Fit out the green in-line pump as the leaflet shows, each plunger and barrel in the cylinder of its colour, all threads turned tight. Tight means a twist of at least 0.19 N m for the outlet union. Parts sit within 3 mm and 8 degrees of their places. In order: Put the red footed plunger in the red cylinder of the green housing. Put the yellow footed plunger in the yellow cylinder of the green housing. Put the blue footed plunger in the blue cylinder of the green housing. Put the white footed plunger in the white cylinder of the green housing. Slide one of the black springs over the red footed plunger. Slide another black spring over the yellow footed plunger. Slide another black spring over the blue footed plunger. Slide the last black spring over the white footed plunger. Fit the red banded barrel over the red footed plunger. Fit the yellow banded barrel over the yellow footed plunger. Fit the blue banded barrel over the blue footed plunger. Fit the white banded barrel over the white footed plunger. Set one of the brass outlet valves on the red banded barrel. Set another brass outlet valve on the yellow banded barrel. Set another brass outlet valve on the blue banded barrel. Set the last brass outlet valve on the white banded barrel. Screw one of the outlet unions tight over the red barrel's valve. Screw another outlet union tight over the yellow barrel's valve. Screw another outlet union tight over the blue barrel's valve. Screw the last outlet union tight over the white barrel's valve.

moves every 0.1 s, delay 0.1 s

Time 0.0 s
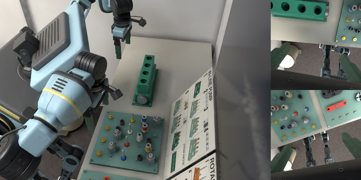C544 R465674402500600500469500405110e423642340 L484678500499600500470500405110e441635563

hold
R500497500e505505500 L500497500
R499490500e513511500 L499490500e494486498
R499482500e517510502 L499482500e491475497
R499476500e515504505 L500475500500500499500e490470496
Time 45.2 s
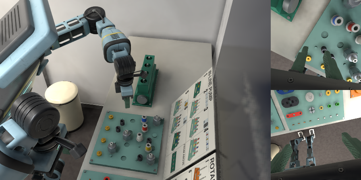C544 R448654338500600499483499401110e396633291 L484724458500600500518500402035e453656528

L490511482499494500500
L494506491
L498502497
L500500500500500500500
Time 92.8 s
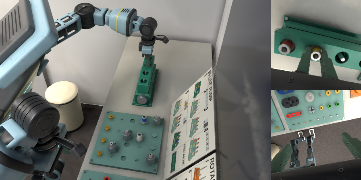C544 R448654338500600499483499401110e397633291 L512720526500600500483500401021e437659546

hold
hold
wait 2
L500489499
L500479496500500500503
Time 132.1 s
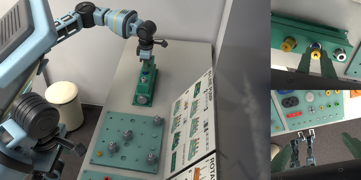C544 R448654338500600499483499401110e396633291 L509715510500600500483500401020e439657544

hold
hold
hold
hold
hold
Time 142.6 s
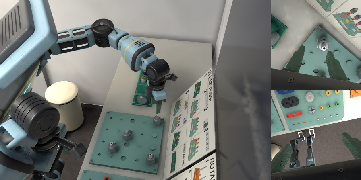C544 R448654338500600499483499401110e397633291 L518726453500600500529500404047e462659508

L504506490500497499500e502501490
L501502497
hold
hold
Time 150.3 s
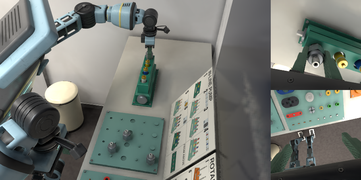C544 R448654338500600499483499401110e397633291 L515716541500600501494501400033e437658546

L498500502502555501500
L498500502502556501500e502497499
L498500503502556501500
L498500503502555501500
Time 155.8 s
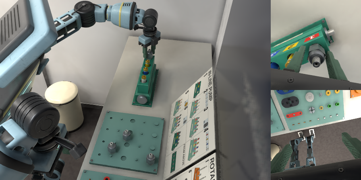C544 R448654338500600499483499401110e396633291 L514716541499600502575500567046e438656546

hold
L500500500500500500461
hold
L499500499500503500500
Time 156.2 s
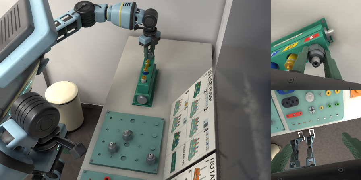C544 R448654338500600499483499401110e396633291 L514716541499600502575500567033e438656546

L499500499500518500500
L499500499500536501500
L499500499500548501500e499499501
L499500499500554501500
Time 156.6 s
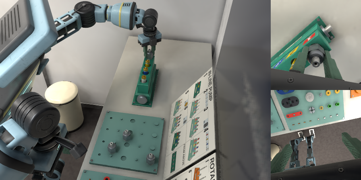C544 R448654338500600499483499401110e396633291 L514716541499600502593500537033e437657546

L498500499500556501500
L498500499500557501500
L498500499501557502500e501499499
L498500499501557502500
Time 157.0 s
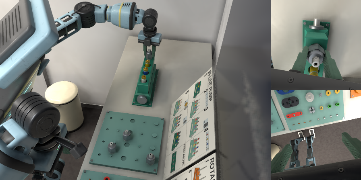C544 R448654338500600499483499401110e397633291 L515717541500600502594501467033e437657546

L497500499501557502500
L497500499501557502500e500500500
L497500500501557502500
L497500500502557502500
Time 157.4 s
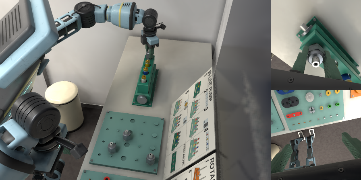C544 R448654338500600499483499401110e397633291 L515717541500600501538501408033e437657546

L497500500502556502500e501499499
L497500501502556502500
L497500501502557502500
L497500501502557502500
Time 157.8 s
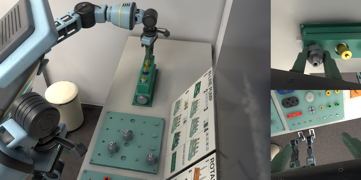C544 R448654338500600499483499401110e396633291 L515717541500600500448500414033e437658546

L497500501502557501500e501497500
L497500502502557501500
L497500502502556501500
L498500502502556501500
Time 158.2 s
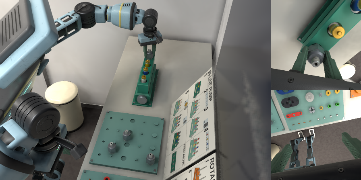C544 R448654338500600499483499401110e397633291 L515717541499600500402499481033e437658546

L498500502502557501500
L498500502502557500500e500498501
L498500502502557500500
L499500502502556500500
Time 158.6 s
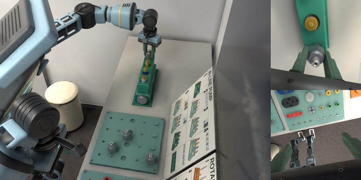C544 R448654338500600499483499401110e397633291 L514717541499600501420499560033e437658546

L499500502502551501500
L499500502501544501500
L499500501501527500500
Le499496501
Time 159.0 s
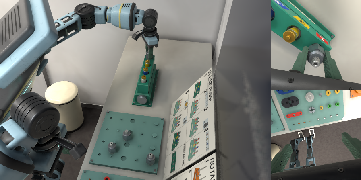C544 R448654338500600499483499401110e397633291 L514717541499600501477499597033e437659546

hold
hold
hold
L499500501501500500513
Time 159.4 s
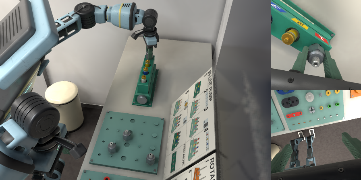C544 R448654338500600499483499401110e397634291 L514717541499600501480499598033e437658546

hold
hold
L501500500501500500500
L501500500501497500500
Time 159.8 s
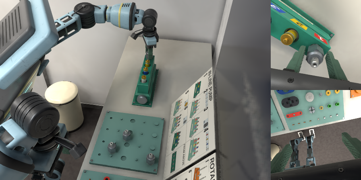C544 R448654338500600499483499401110e397634291 L514717541499600502480498598046e437658546

L500500500500482500500
L500500500500465500500
L500500500500453499500
L500500499500447499500e501499500
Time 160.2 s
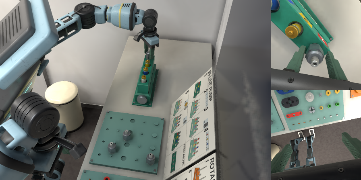C544 R448654338500600499483499401110e397634291 L514717541499600502448497585046e437659546

L500500500500445499500
L500500500500444499500
L500501500500444500500e501498499
L500500500500444500500
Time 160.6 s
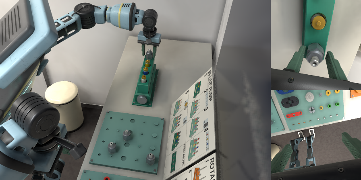C544 R448654338500600499483499401110e397633291 L514717541499600502405499530046e437659546

L500499500500444499500
L500500500500444499500
L500500500500444499500e501498500
L500500500500444500500
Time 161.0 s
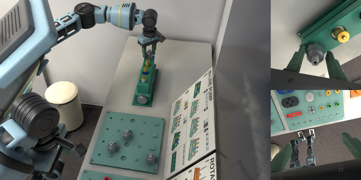C544 R448654338500600499483499401110e397633291 L514717541499600502420500441046e437659546

L500499500500444500500
L500500500500444499500e501497500
L500500500500444499500
L500500500500444499500
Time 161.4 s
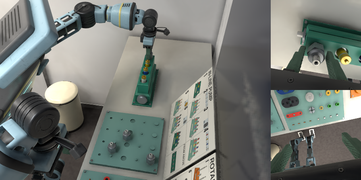C544 R448654338500600499483499401110e397633291 L514717541499600502490502401046e437658546

L500501500500444500500
L500500500500444500500e501498499
L500500500500444499500
L500500500500444499500
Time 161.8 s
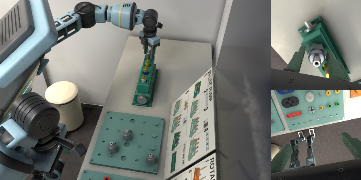C544 R448654338500600499483499401110e397633291 L514717541498600502567503426046e438657546

L499500500500444499500e500498501
L500500500500444499500
L500500500500444499500
L500500500500445499500
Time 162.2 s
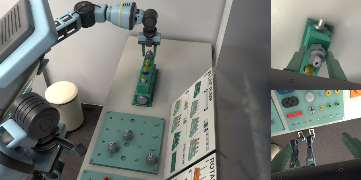C544 R448654338500600499483499401110e397633291 L514717541499600502600501500046e437657546

L500500500500449499500e501496500
L500500500500457500500
L501499500500474500500
hold
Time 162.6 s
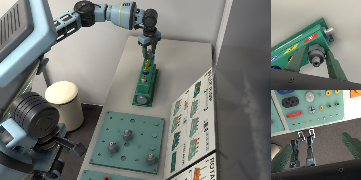C544 R448654338500600499483499401110e396633291 L514717541499600502577500563046e437656546

L500500500
hold
L500500500500500500460
L500500500500500500460
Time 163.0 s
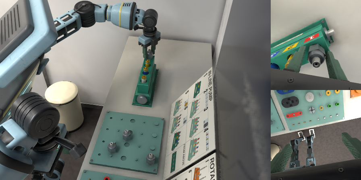C544 R448654338500600499483499401110e396633291 L514717541499600502575500566044e438656546

L500500500500500500463
hold
L499500499500510500500
L499500499500527500500
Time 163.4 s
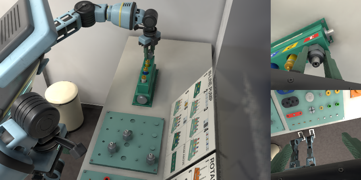C544 R448654338500600499483499401110e396633291 L514717541499600502576500565033e438656546

L499500499500542501500
L499500499500552501500
L499500499500556501500e501498500
L498500499500557501500
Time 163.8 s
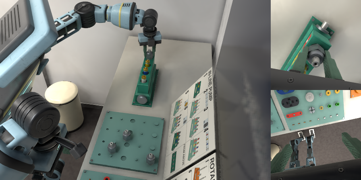C544 R448654338500600499483499401110e396633291 L514717541500600502600500507033e437657546

L498500499500557502500
L498500499501557502500
L497500499501557502500e500500500
L497500499501557502500
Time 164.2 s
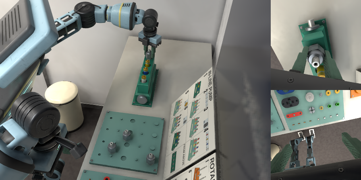C544 R448654338500600499483499401110e396633291 L515717541500600501572501431033e437657546

L497500499501557502500
L497500500501557502500e501499499
L497500500502557502500
L496500500502557502500
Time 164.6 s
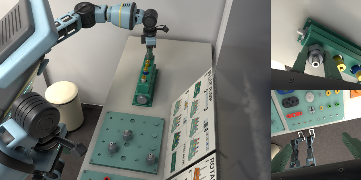C544 R448654338500600499483499401110e397633291 L515717541500600501497501400033e437658546

L496500501502557502500
L497500501502557502500e500498499
L497500501502556501500
L497500502502556501500
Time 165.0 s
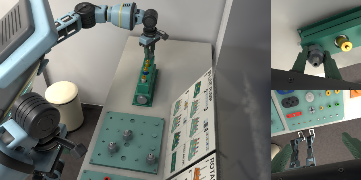C544 R448654338500600499483499401110e397633291 L515717541500600500424500435033e437658546

L497500502502557501500
L497500502502557501500e501499500
L498500502502557501500
L498500502502557501500
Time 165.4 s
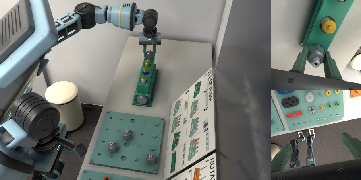C544 R448654338500600499483499401110e397633291 L514717540499600500401499513033e437658546

L498500502502556500500
L499500502502556500500e499499501
L499500502502554500500
L499500502502550500500
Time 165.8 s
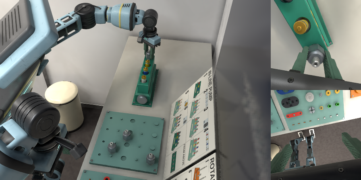C544 R448654338500600499483499401110e397633291 L514717541499600501442499582033e437659546

L499500502501536500500
L499500501501517500500
hold
L500500501
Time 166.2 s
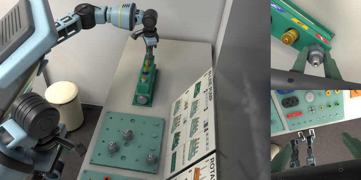C544 R448654338500600499483499401110e397633291 L514717541499600501480499598033e437659546

hold
hold
L500500501501500500513
hold
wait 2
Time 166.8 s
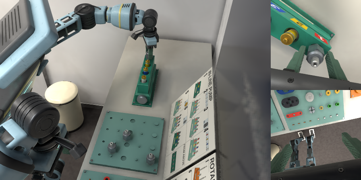C544 R448654338500600499483499401110e397633291 L514717541499600501480498598046e437660546

L500500500501491500500e501495499
L500500500501474500500
L500499499500458499500
L499501500500449499500
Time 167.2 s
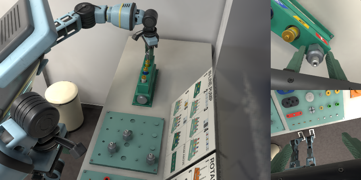C544 R448654338500600499483499401110e396633291 L514717541499600502464497593046e437658546

L500500500500445499500
L500500500500444499500e501498500
L500500500500444500500
L500499500500444499500
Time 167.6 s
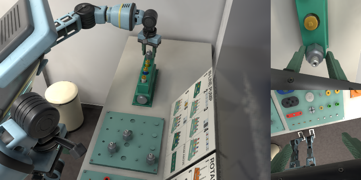C544 R448654338500600499483499401110e396633291 L514717541499600502408498540046e437659546

L500500500500444499500e501498500
L500501500500444499500
L501500500500444499500
L500500500500444500500e500497499
